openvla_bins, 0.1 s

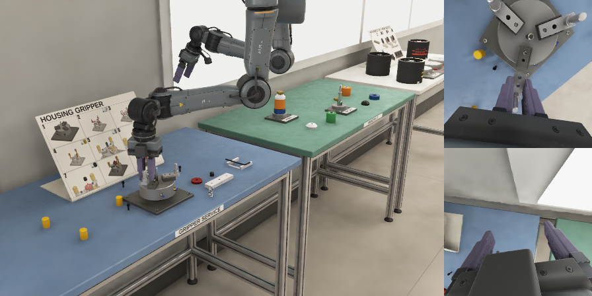R -175 -312 2099, -39 79 48, 37 -34 87, 94. L -231 85 1475, 0 93 36, 98 6 -17, 19. Base. Camera 727, -1 -93 -36

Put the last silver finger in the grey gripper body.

128 128 128 128 128 128 255 130 128 137 129 127 126 1 128 128 128
